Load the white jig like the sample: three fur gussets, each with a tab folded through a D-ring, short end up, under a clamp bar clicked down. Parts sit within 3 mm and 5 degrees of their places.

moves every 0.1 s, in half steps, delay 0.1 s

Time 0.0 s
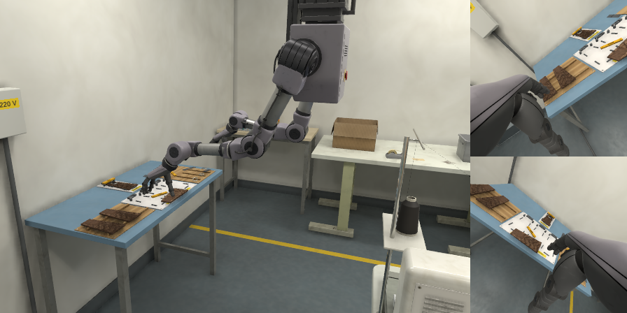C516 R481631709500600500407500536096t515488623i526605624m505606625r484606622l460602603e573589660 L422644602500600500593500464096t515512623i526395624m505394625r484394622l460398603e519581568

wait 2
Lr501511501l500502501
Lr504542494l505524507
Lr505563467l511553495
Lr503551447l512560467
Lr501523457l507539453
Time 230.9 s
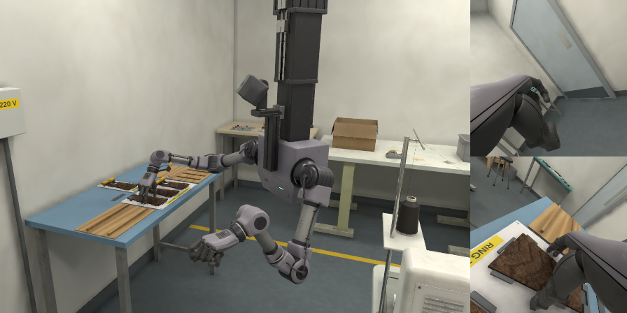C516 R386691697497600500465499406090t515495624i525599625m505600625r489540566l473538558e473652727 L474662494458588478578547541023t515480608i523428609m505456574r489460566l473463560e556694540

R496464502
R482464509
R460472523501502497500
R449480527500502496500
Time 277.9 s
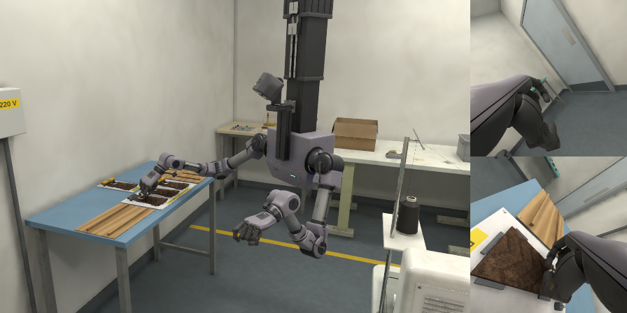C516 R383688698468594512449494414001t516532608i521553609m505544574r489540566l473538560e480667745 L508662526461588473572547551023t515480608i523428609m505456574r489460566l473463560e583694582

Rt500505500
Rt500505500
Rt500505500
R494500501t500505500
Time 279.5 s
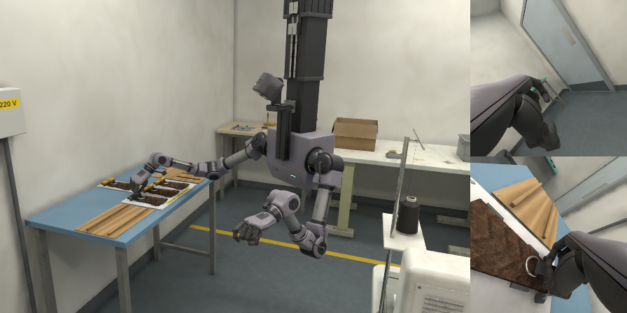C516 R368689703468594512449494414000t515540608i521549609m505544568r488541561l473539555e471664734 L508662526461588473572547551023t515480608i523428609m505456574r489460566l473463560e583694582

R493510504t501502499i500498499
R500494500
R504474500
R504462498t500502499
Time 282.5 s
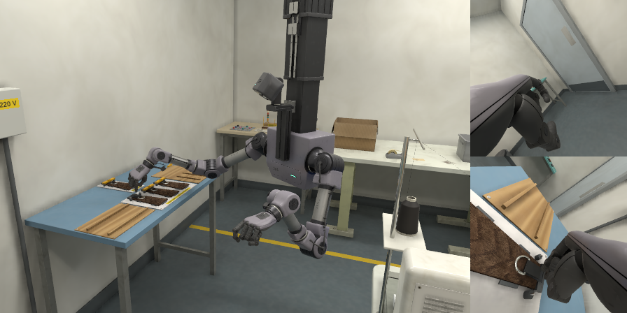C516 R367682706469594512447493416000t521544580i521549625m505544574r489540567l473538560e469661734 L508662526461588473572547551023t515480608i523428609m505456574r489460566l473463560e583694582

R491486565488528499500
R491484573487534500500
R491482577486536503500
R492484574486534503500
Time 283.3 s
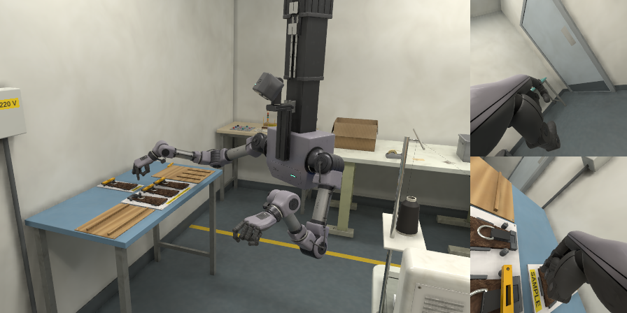C516 R363676736472596509414479453000t521544580i520547625m505544574r489540566l473538559e475652754 L508662526461588473572547551023t515480608i523428609m505456574r489460566l473463560e583694582

R492484574490534507500
R491484573491534509500
R492484572489534510500
R492484574489536510500
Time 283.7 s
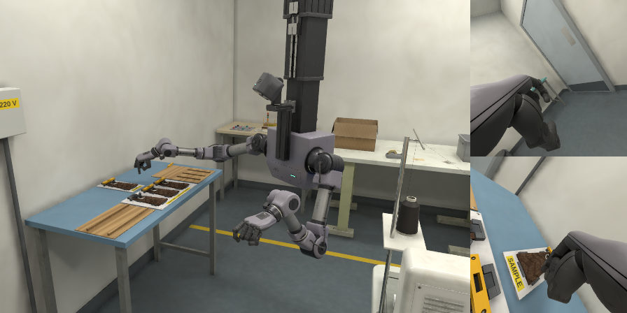C516 R361672752469595508407471478000t521544580i520547625m505544574r489540566l473538559e479646762 L508662526461588473572547551023t515480608i523428609m505456574r489460566l473463560e583694582

R491486573491536509500
R491486570492536511500
R492486567494534510500
R492486567494534510500
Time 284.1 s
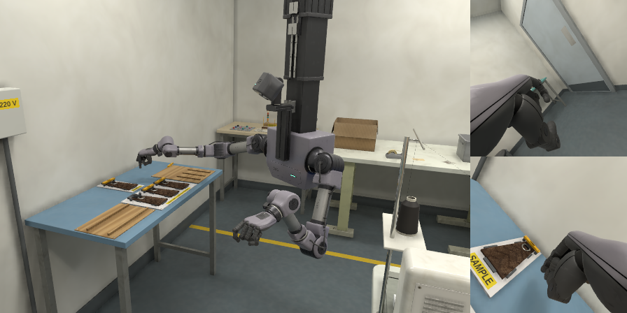C516 R359669766465593510407465503000t521544580i520547625m505544574r489540566l473538559e480643765 L508662526461588473572547551023t515480608i523428609m505456574r489460566l473463560e583694582

R492488563494532510500
R495492550497526508500
R497494538499520507500
R497494524500514504500
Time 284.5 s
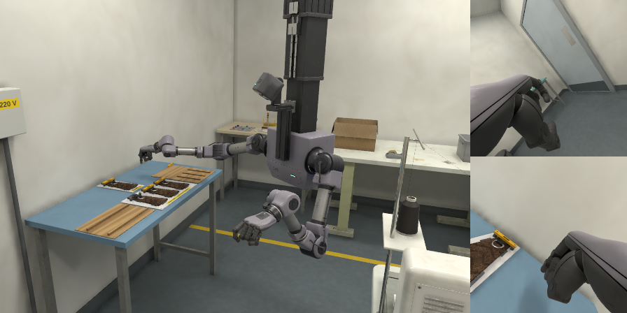C516 R357666782461591515414458529000t521544580i520547625m505544574r489540566l473538559e479644763 L508662526461588473572547551023t515480608i523428609m505456574r489460566l473463560e583694582

R497498515499508503500
hold
R501500502
hold
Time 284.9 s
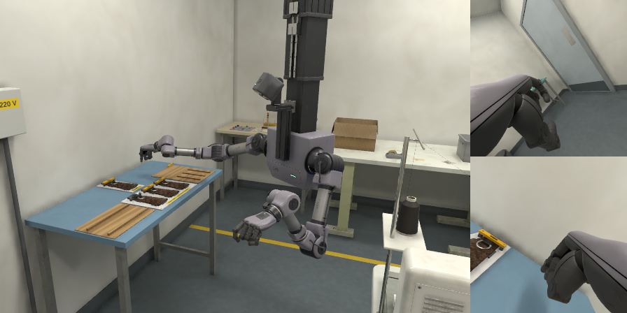C516 R357665786460590517417456535000t521544580i520547625m505544574r489540566l473538559e477645761 L508662526461588473572547551023t515480608i523428609m505456574r489460566l473463560e583694582

hold
B497497497
B488490489
B476481478
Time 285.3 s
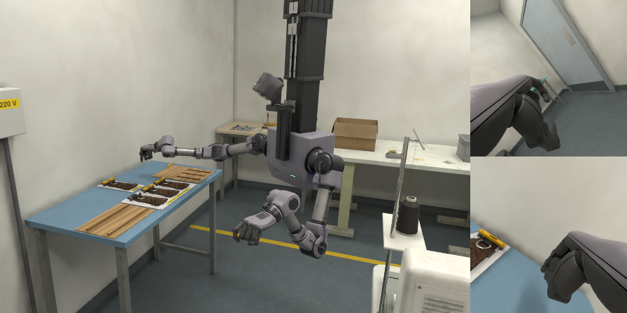C516 R357665786460590517417456535000t521544580i520547625m505544574r489540566l473538559e478645762 L508662526461588473573547550023t515480608i523428609m505456574r489460566l473463560e583694583

B465473468
B459469462
B459469462
B464472467
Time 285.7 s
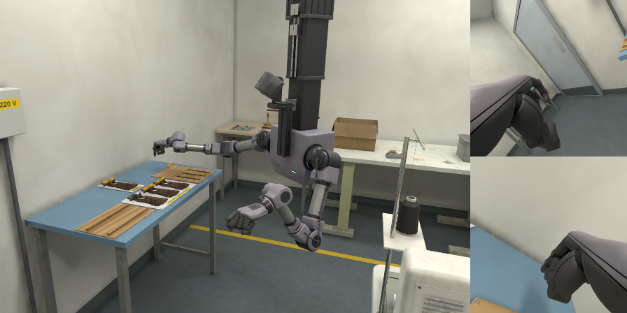C516 R375665823462590521421456542000t521544580i520547625m505544574r489540566l473538559e493645787 L501662550459588477577547544023t515480608i523428609m505456574r489460566l473463560e581694599

B472478475
B484488486
hold
hold
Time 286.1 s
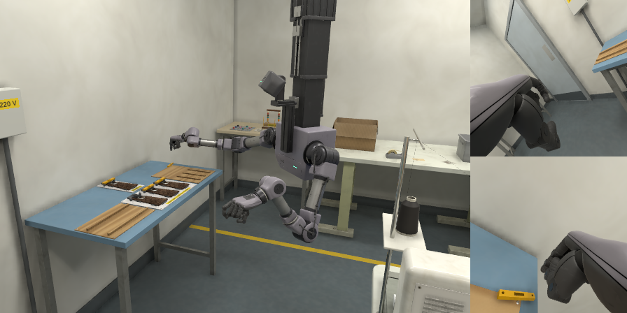C516 R393665854463590524424456548000t521544580i520547625m505544574r489540566l473538559e507645808 L498663572458588480580547538023t515480608i523428609m505456574r489460566l473463560e580694614

hold
hold
hold
hold
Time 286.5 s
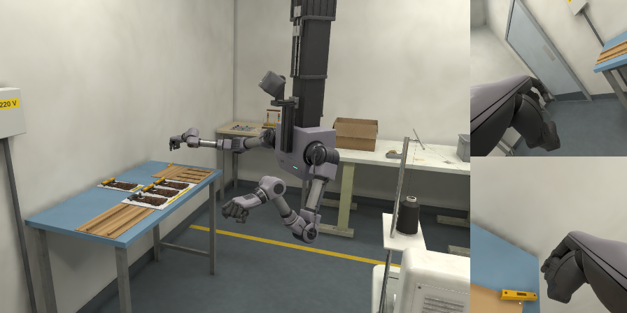C516 R392665852463590524424456548000t521544580i520547625m505544574r489540566l473538559e507645808 L497662570457588480580547538023t515480608i523428609m505456574r489460566l473463560e581694613

hold
L499500498
R501510502e500510500 L501510502e500510500
R501526502e500526500 L501526502e500526500
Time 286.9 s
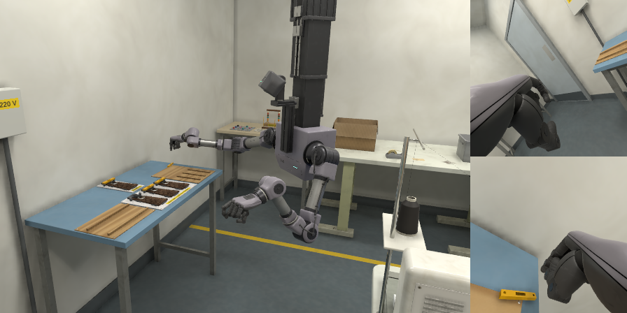C516 R392665852463590524424456548000t521544580i520547625m505544574r489540566l473538559e507645808 L497662570457588480580547538023t515480608i523428609m505456574r489460566l473463560e581694613

R500542500e500540500 L500542500e501540502
R499548498e499544498 L499548498e504544503
R499550498e501546497 L500550500e506544503
R500544500e500542500 L500544500e503542501
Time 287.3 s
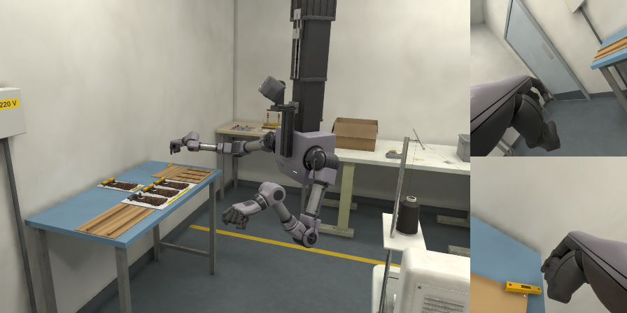C516 R392673852463590524424456548000t521544580i520547625m505544574r489540566l473538559e507653808 L497670570457588480580547538023t515480608i523428609m505456574r489460566l473463560e581702614

R500532500e501536502 L500530500e493538495
R500512500e499520503 L500512500e490522494
hold
hold
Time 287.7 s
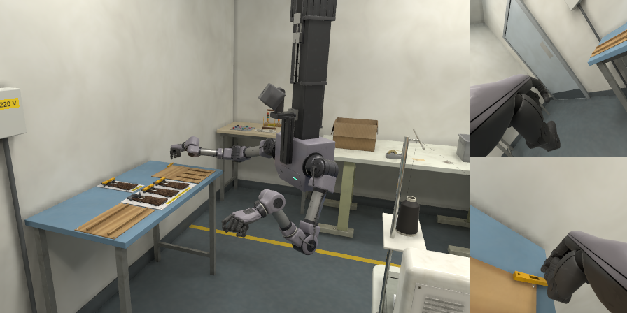C516 R392680852463590523424456548000t521544580i520547625m505544574r489540566l473538559e507660808 L497677571457588480580547538023t515480608i523428609m505456574r489460566l473463560e580709613

hold
hold
R492514506502498504500
R481526512503498505500
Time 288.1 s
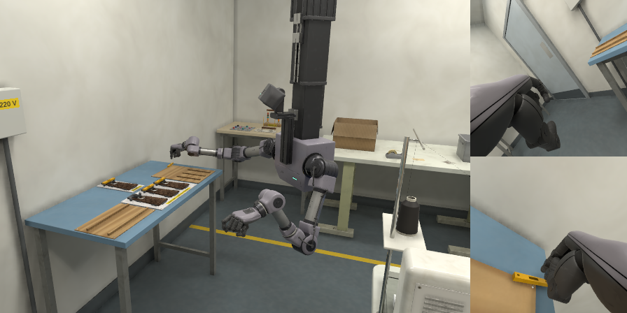C516 R392680852463590524424456548000t521544580i520547625m505544574r489540566l473538559e507660808 L497677571457588480580547538023t515480608i523428609m505456574r489460566l473463560e580709613

R475532513504498507500
R475534513504496507500
R481532510505496504500
R489526508504500503500
